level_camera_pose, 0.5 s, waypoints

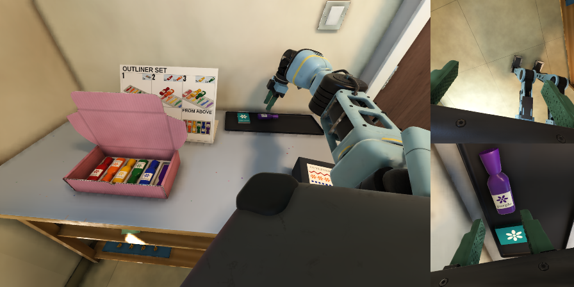R 259 348 718, -25 96 9, -5 8 -100, 48. L -390 247 -210, 0 100 0, 62 0 78, 110. Base. Head -52 40. Camera 433, 0 64 77, 100 0 0
R565587429475596509495508400048 L403562198500600500562500578110 B500500500 E500500

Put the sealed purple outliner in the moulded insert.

R563602430475596509494508400048
